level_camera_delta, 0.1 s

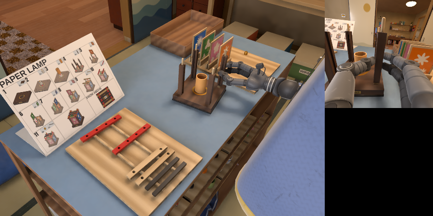R 270 676 969, -83 7 55, 55 -4 83, 13, tips 0 -18 176, 15 18 178, -15 17 177. Base. Camera 797, 0 68 74, 100 0 0

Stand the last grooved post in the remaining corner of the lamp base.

R500512499500501500487t500526488i500475488m500474488 B500500500
